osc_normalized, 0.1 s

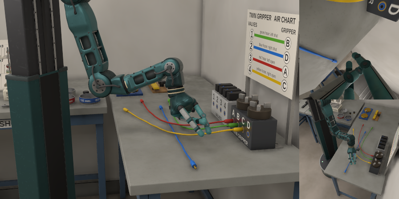R 545 0 81, 72 -36 -59, 53 -26 81, 31, tips 0 35 135, 16 9 161, -15 9 161. Base. Camera 909 -1158 526, -41 87 -27, 90 43 -1

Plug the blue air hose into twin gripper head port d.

[-0.014, -0.056, -0.012, -0.002, -0.002, -0.110, 0.59, 0.000, 0.000, 0.000, 0.000, 0.000, 0.000, 0.000, 0.000, 0.000, 0.000, 0.000, 0.000]
